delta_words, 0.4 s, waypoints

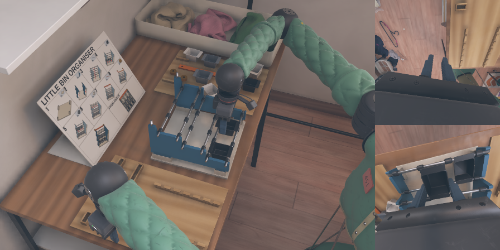R 124 987 931, 0 100 -1, -31 -1 -95, 51. L -170 879 468, 0 100 -1, 60 1 80, 22. Camera 1105, 0 73 69, 100 0 0

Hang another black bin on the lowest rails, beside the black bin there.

R down 8 close 4 L near 1
